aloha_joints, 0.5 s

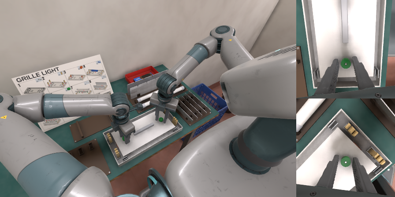R joints 98 29 -112 132 -98 72 -26, 424 -105 47, 0 0 -100, -78 -62 0, 35. L joints 95 32 -110 134 81 -74 21, 418 114 47, 1 -1 -100, -99 -14 0, 35. Torso joints 614. Base. Camera 54 221 734, 57 -37 -73, -51 -86 3
[1.666, 0.552, -1.919, 2.335, 1.410, -1.296, 0.366, 0.27, 1.705, 0.510, -1.960, 2.301, -1.705, 1.254, -0.452, 0.27, 0.614, 0.000, 0.000, 0.000]

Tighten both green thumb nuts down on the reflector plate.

[1.608, 0.563, -1.850, 2.333, 1.403, -1.367, 1.575, 0.27, 1.754, 0.493, -2.016, 2.302, -1.695, 1.198, -1.661, 0.27, 0.614, 0.000, 0.000, 0.000]
